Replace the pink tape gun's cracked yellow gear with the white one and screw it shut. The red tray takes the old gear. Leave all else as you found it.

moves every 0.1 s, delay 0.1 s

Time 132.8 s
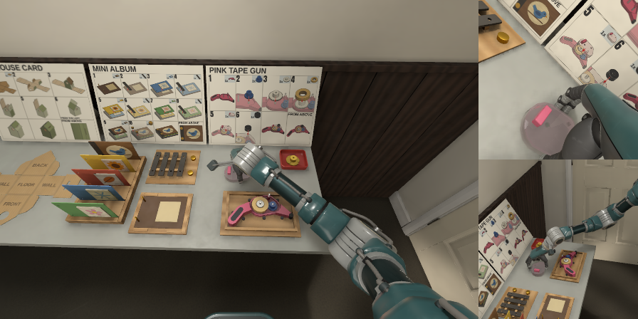C552 R494666365500600500482500598067t515505624i524587625m506588626r490540566l479539559e558619282 E500552

Rt500499500m500495500
Rt500502500i500499500m500500499
Rt501514500i499494500m500496499r500500499l500500499
Rt501526498i499488499m500491498r500500497l500500498
Rt502532496i499484499m500486498l501500497
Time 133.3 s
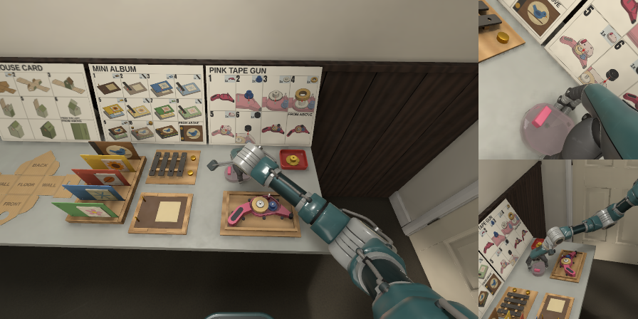C552 R494666365500600500482500598065t515505624i524586625m506586625r490540565l479539559e558619282 E500552

Rt502530496r500500497
Rt502530495i499483498m500484497r500500497l501501497
Rm499485497
Rr500500497l500500498
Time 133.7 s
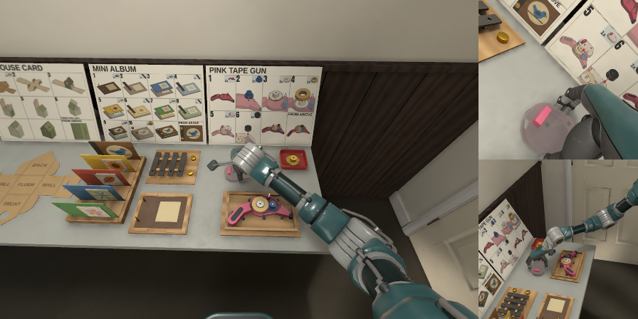C552 R494666365500600500482500598063t515508624i524585625m507585625r491540562l480539556e558619282 E500552

Ri498484499r499500497l500500498
hold
hold
R499487499r500501498l500501498
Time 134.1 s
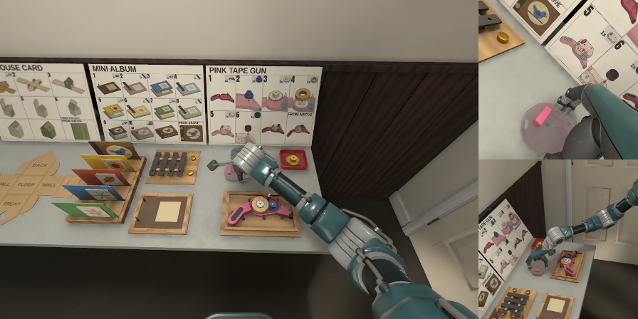C552 R494666365500600500482500598062t515507624i523585625m506585625r490540558l479540553e558619282 E500552

R500474497
R505468491
R510470483r500502499l500501499
R517477473e527496490
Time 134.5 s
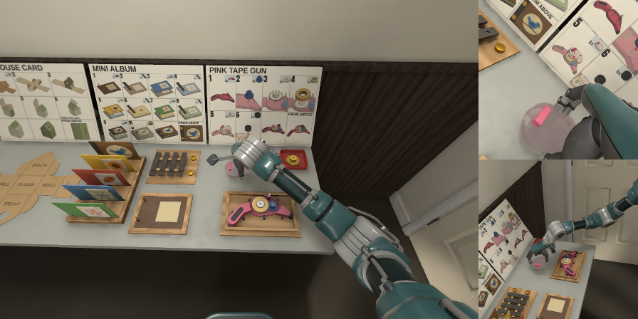C552 R496656363500600501483499598062t515507624i523585625m506585625r490541556l479541551e560618282 E500552

R522486465
R525494460
R525498459
R525500459
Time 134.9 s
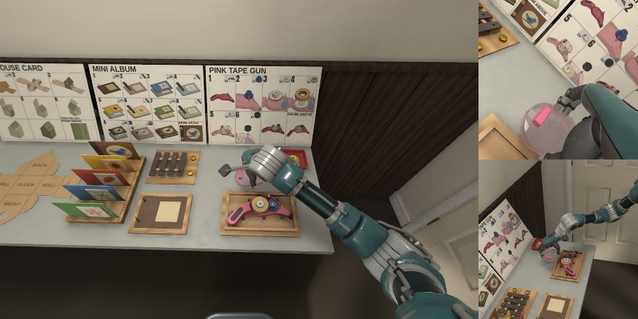C552 R505651348500600501483499598062t515507624i523585625m506585625r490542556l478541551e573617275 E500552

R524502461499500500500
R519507468
R513511478
R506508489
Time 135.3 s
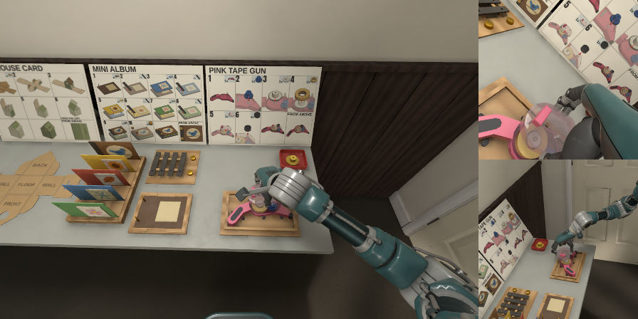C552 R514653334500600500483500598062t515507624i523585625m506585625r490542556l478541551e585617262 E500552

hold
hold
hold
hold
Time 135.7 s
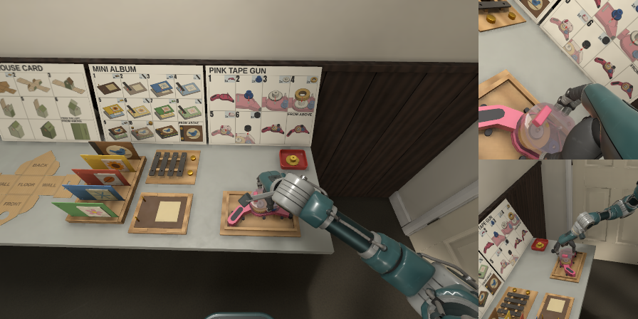C552 R515654332500600500483500598062t515507624i523585625m506585625r490542556l478541551e587616259 E500552

R499500499
R500501499
R500502499500501500500
R500502499
R499503499
R499504499500500499500
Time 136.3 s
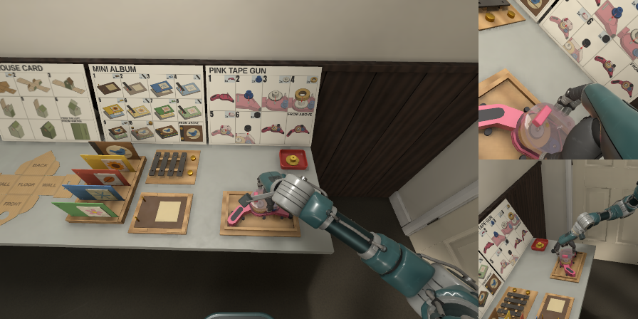C552 R516655332500600500484500599062t515507624i523585625m506585625r490542556l478541551e587616258 E500552

R499505499
R499505499500500498500
R499505499
R499504499
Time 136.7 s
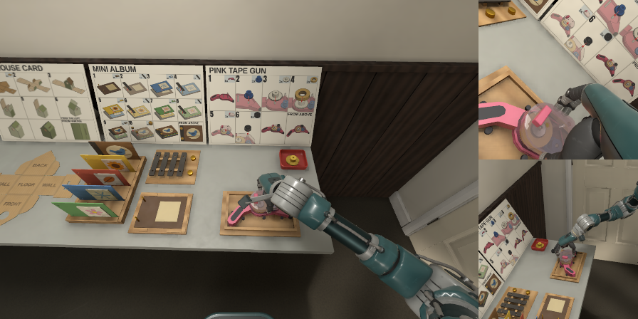C552 R516657332501600500484500599062t515507624i523585625m506585625r490542556l478541551e586617258 E500552

R499503499500500499500
R498502499
hold
R498501499
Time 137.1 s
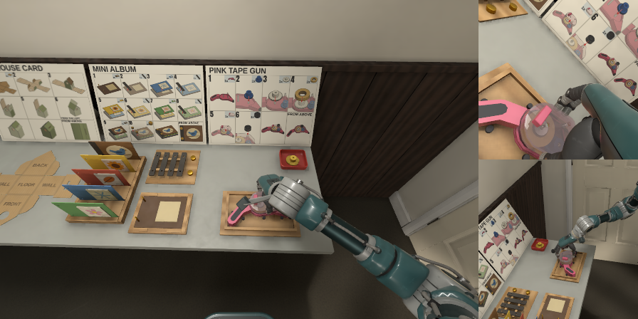C552 R516659332503600500484501599062t515507624i523585625m506585625r490542556l478541551e585618258 E500552

R498502499
R499503499
R499503499t501530496m500486498r499501500
R499503499
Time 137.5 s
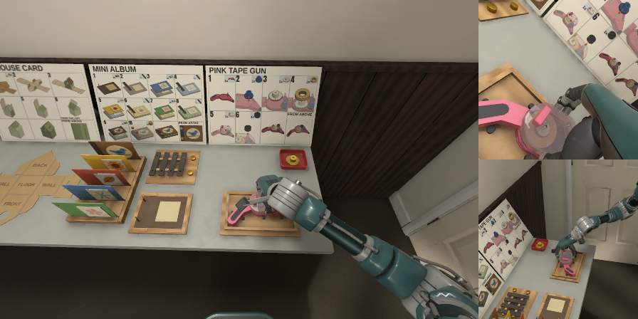C552 R515660332503600500484501599062t515507624i523585625m506585625r490542556l478541551e585618258 E500552

R499503499500500501500
R500503500
R500503500500500502500
R499503499
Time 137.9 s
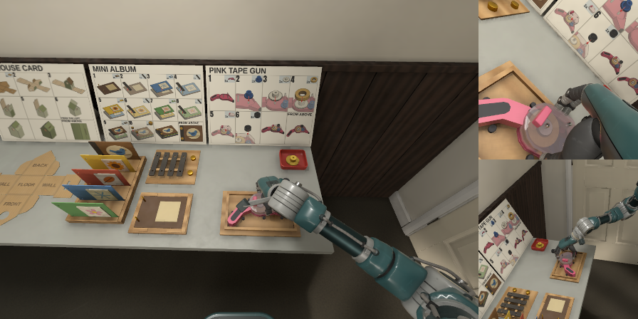C552 R515661332502600500484501599062t514507624i523585625m506585625r489543556l478541551e585618257 E500552

R499503499501500501500
R499503499
hold
R499500499
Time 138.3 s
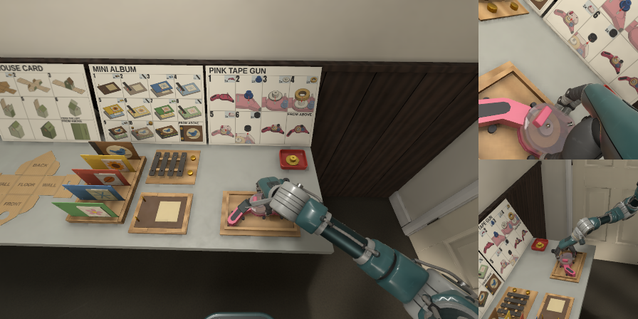C552 R515662332500600501484499599062t514507624i523584625m506584625r489543556l478541551e585618257 E500552

hold
hold
R499500499
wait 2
Rt501518499i500491500m500492499
Rt500502500i500499500m500499500
Rt500499500i500501500m500501500
Rt500499500i500502500m500502500
Rt500499500i500502500m500502500
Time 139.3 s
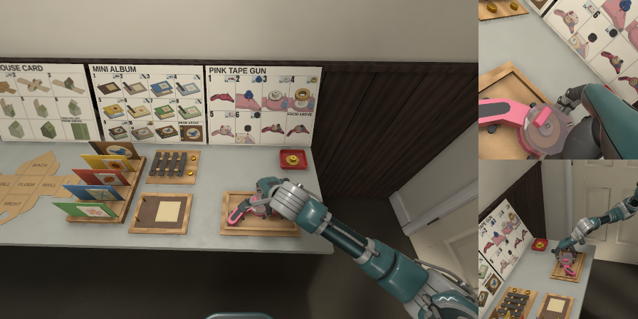C552 R515662332500600500484500599066t514505624i524586625m506586625r489543556l478541551e586618256 E500552

Rt500498500i500503500m500503500
Rt501493500i500507500m500507500r500499502l500499502
Rt501492500i500509500m500509500r500500504l501498505
Rt501494500r500499504l500499504
Rt500498500r501497505l501498503
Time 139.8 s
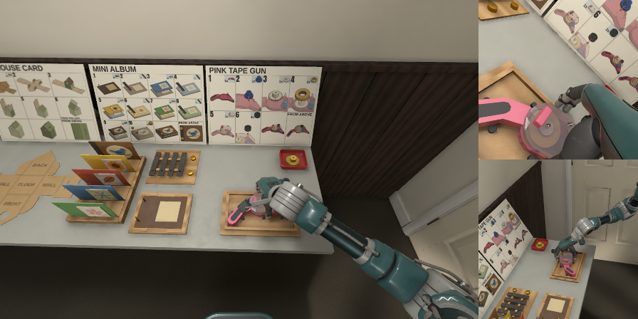C552 R515662332500600500483500599082t515497624i524595626m506594625r490542559l478540554e586618256 E500552

Rr501497504l500499504
Rt500501500r500499504
R500493499500499500500r500501503l500501503
R500482500500497500500r500500502l501500502
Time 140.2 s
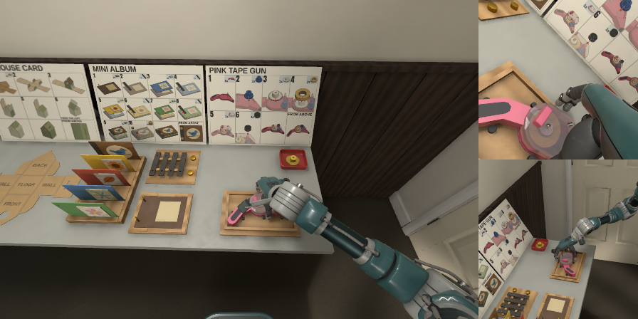C552 R515662332500600500483500599084t515497624i524596626m506596625r490540564l478539558e586618256 E500552

R503476504500492500500r500500502l501500501
R507479509500487500500
R512486513500484500500
R514491516500483500500
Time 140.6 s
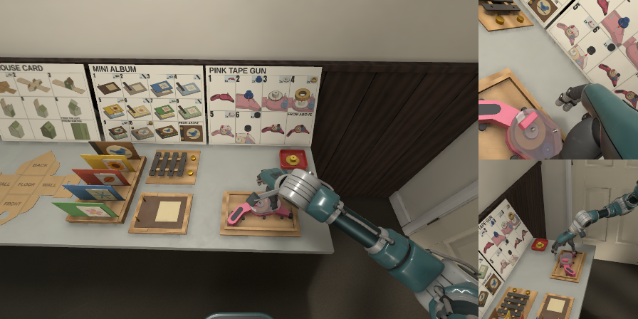C552 R518654335500600500469500595084t515497624i524596626m506596625r490540566l479539560e590613259 E500552

R515494517500482500500
R516496518500482500500
R517498518500483501500
R516499518500483501500
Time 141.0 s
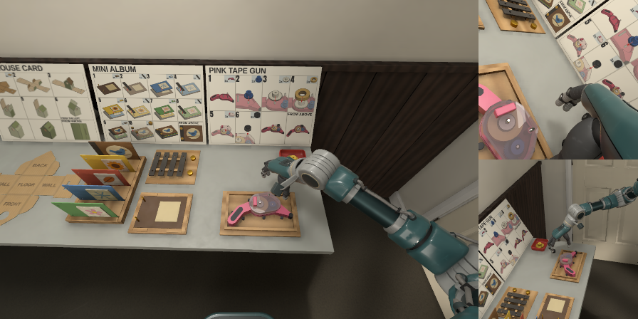C552 R525652342500600500445501584084t515497624i524596626m506596625r490540566l479539560e596605263 E500552

R516501518500483500500
R516502518500483500500
R516505517500483500500
R514508516501482500500
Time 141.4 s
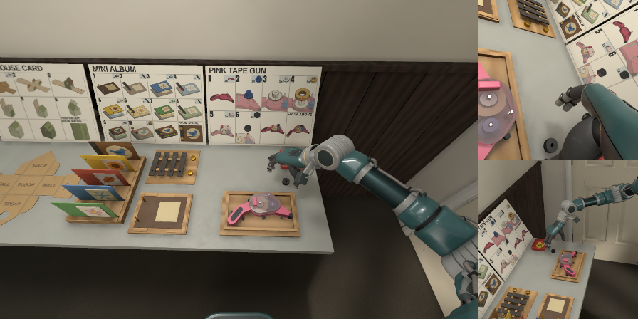C552 R532653350500600499426501567084t515497624i524596626m506596625r490540566l479539560e598599268 E500552

R512512513501482500500
R508518509500483500500
R504517505500486500500
R501509501
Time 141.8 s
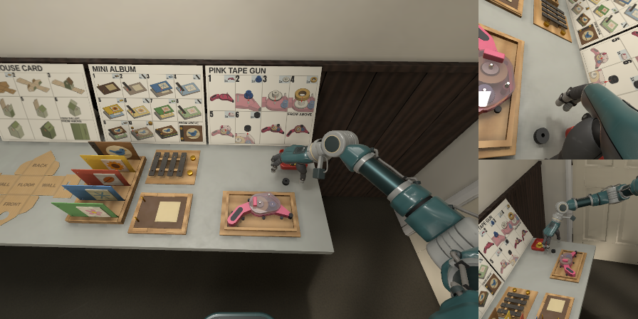C552 R537659356500600499411501546084t515497624i524596626m506596625r490540566l479539560e594599273 E500552

R500501499501498500500
hold
hold
R499502499t500506500i500496500m500495500
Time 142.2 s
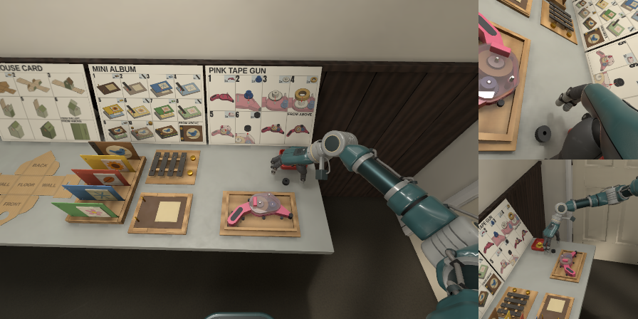C552 R537660356500600500410500543084t515497624i524596626m506596625r490540566l479539560e593600274 E500552

R499505498t500511500i500490500m500489500
R499507498t500512500i500489500m500488500
R500507498t500512500i500489500m500488500
R500507498t500511500i500489500m500488500
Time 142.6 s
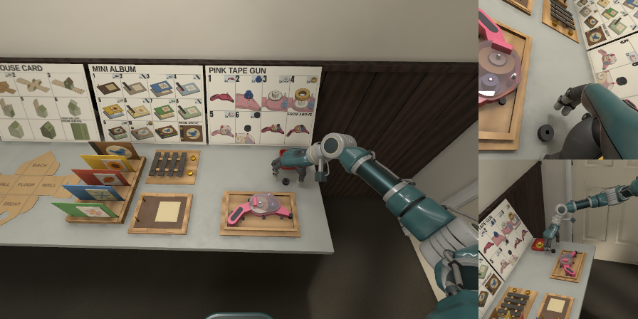C552 R537663356500600500410500543063t515508624i524586626m506585625r490540566l479539560e592601274 E500552

R499506498t500506500i500493500m500493500
R499506499t500506499m500497499r500500499l500500499
R499506499t500499500i500498500m500498500r499500500l500501500
R499507499t500503500i500496500m500497500r499500500
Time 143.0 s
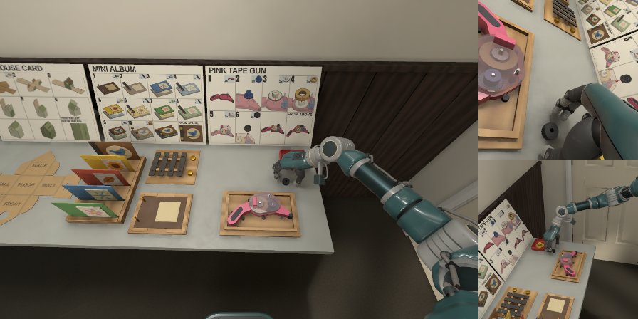C552 R537666355500600500410500543045t515517624i524578626m506577625r490540566l479539559e591602274 E500552

R499506499t500504500r500501500
R499503499t501517497i499492498m500493498r500500497l500500498
Rt500500501i500499500m501500500r501500500l500499500
R499500499t500498500
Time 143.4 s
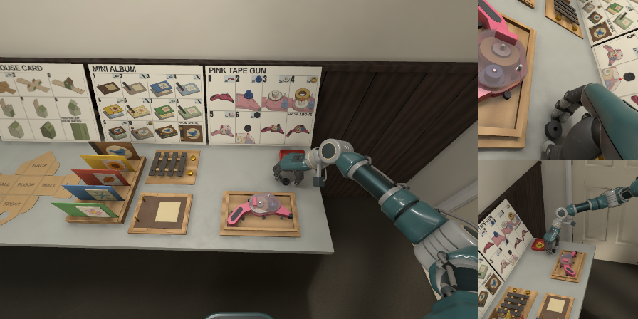C552 R537668355500600500410500543030t515526623i523571625m506571624r490540565l478540559e590603274 E500552

Rt499493501m500503501r500500502
Rt500502500i500498500m500498500
Ri500495500m500495500
Rt500505500
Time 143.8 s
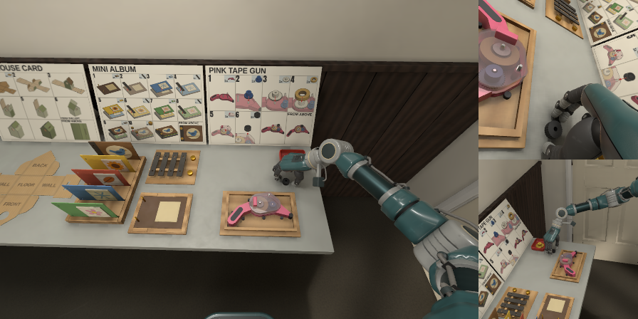C552 R537668355500600500410500543035t515522624i523572625m506572625r490540566l478539560e590603274 E500552

Rt500504500i500495500m500496500
Rt500504500i500495500m500495500
Rt500504500i500495500
Rt500504500i500495500m500495500
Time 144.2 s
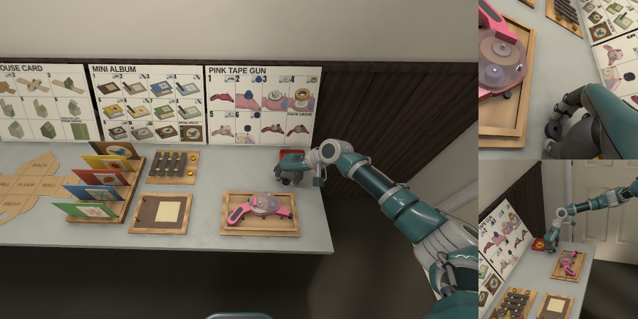C552 R537668355500600500410500543025t515526624i523566626m507566625r490540566l478539560e590603274 E500552

Rt500504500i500495500m500495500
Rt499500500i500499500m500495500
Rt500502500i500498500m499500500
Rt500508498i500496499m500498499r500500499l501501499
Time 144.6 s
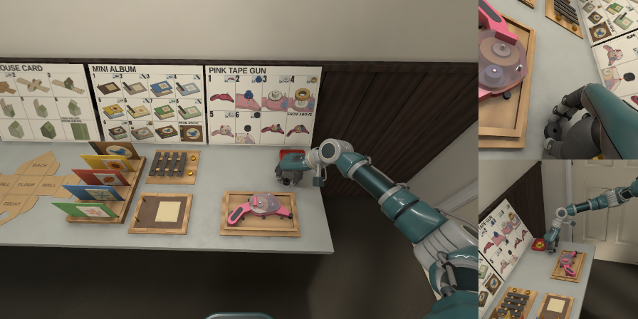C552 R537668355500600500410500543021t515526625i524563626m507562626r490540566l478539560e590603274 E500552

Rt501514497i499493498m500496498r500500497l501501497
Rt501516495i499492497m500494497
Rr500500497
Rt502515496i498491497m499493497r500500497l500500498
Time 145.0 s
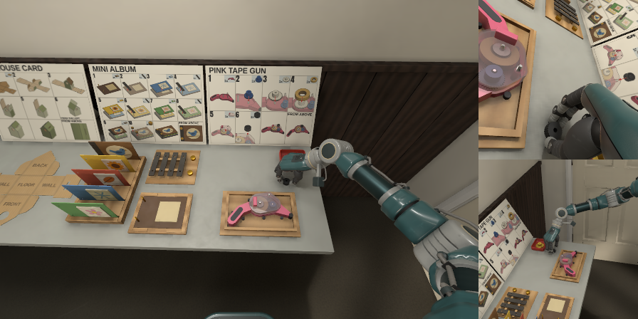C552 R537668355500600500410500543018t515529624i524562626m507562625r490540564l479540557e590603274 E500552

R499496499500499500500l500500498
R499487499500497500500r500500497l500501498
R499479499501494500500t501515496r500500497l501501498
R498476498501489500500e503489508
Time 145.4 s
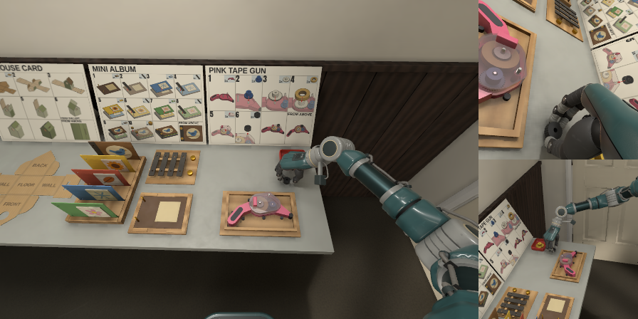C552 R537665355500600500408500540018t515529624i523562625m506561625r490540560l479540555e591603274 E500552

R496477496500485500500m500494498r500501497l500501498
R493479493500483500500
R489482490500482500500
R487486487500482500500r500501499l500501498
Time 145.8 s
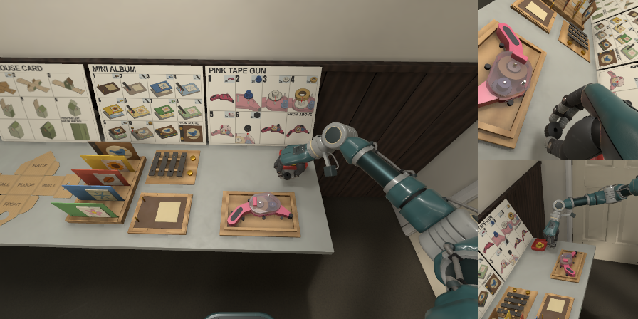C552 R535656353500600500402500519018t515529624i523562625m506562625r490541557l478541552e592599277 E500552

R485490485499483500500
R484493484499483500500
R484496484500483500500r499501499
R483499483500482500500
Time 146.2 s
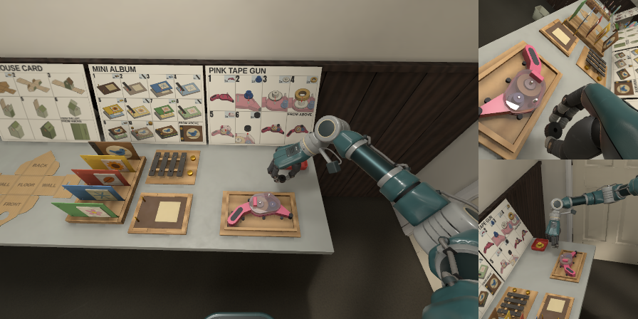C552 R529652347500600500400500493018t515529624i523562625m506562625r490542557l478542551e590598280 E500552

R483500483500482500500
R483501484500483500500
R485503485500484500500
R487507487500485500500
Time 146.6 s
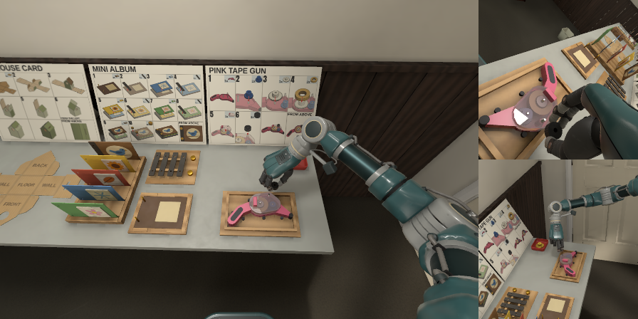C552 R523652341500600500406500467018t515529624i523562625m506561625r490542556l478542550e587599282 E500552

R490510489500487500500
hold
R498502498
hold
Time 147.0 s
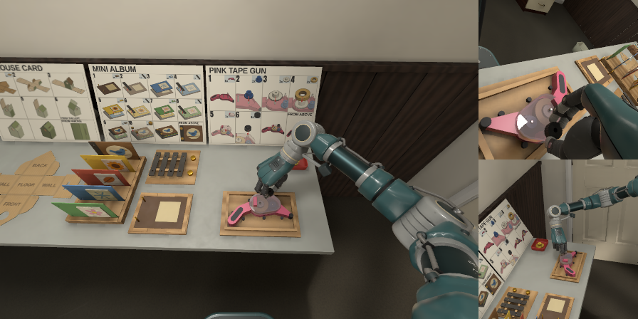C552 R520655337500600500411500454018t515529624i523562625m506561625r490542556l478542550e583600284 E500552

hold
Rt500515496r500501500
R499500498
R498501498
R498502498
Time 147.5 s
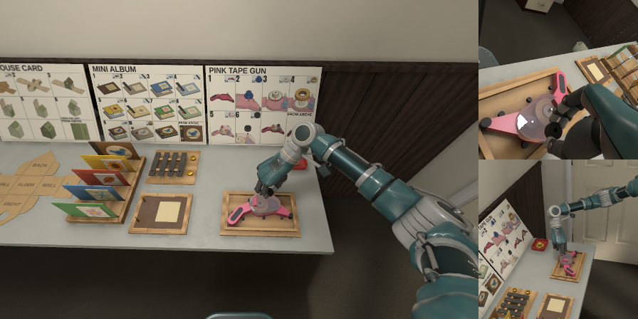C552 R520656337499600500411500454018t515529624i523562625m506562625r490543556l478542550e583601284 E500552

R498503498
R499503499500499499500
R499503499
R499502499500500500500
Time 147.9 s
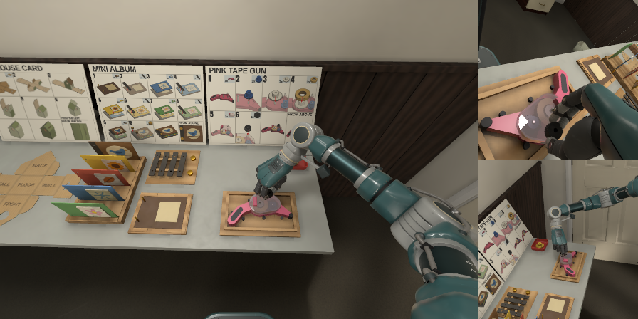C552 R519657337500600500412500453018t515529624i523562625m506562625r490543556l478542550e583601284 E500552

R499502499
R500502499
R499502499
R499503499
R499499499
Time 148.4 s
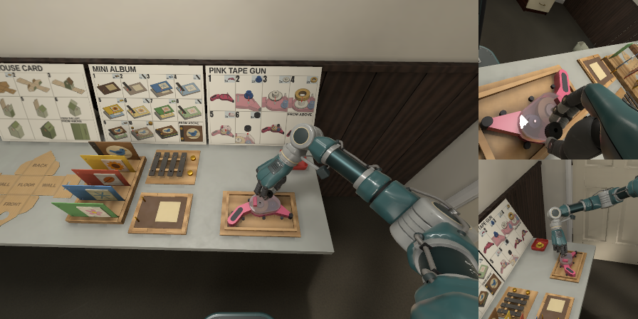C552 R519658337500600500411500454018t514529624i523562625m506562625r490543556l478542550e583601284 E500552

hold
hold
hold
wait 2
R499500499500523500500t501518495i499490497m500492497
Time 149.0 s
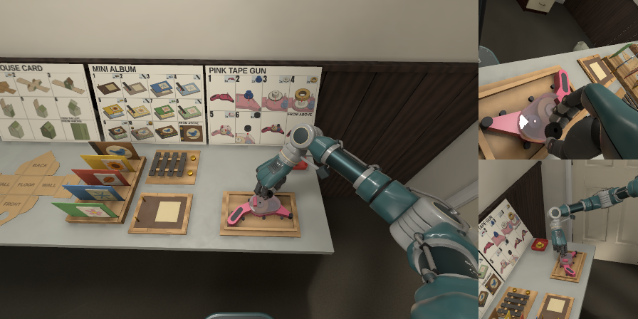C552 R519658337500600500411500454018t514529624i523562625m506562625r490543556l478542550e583601284 E500552

R500500499500545499500t502525491i498486495m500489495l500499501
R501500498500554499500t503526491
R499500498500555500500m500488495e522507462
R498500498501553500500e510517462
